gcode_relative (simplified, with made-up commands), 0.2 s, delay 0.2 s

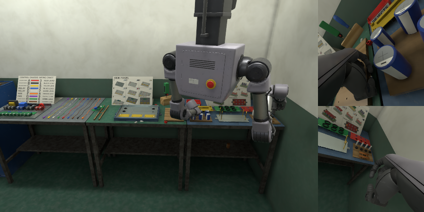R 460 -310 1007, 0 0 -100, 100 -1 0, 6, tips 15 32 108, 22 62 110, 5 43 75, -11 40 66, -27 37 60. L 464 348 779, -8 20 -98, -73 -68 -8, 6, tips 15 -31 108, 22 -60 109, 5 -44 75, -11 -40 66, -27 -37 59. Base. Camera -968 -353 1599, 76 51 -40, 55 -83 -1

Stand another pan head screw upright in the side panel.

T1 G91 G1 X0.0 Y0.0 Z0.0 A0.0 B0.0 C0.0 S6.0
T2 G91 G1 X0.0 Y0.0 Z0.0 A0.0 B0.0 C0.0 S2.4
T2 M100 (thumb) 0.2 1.5 -0.9
T2 M100 (index) -0.1 1.1 0.0
T2 M100 (ring) 0.1 0.4 -0.9
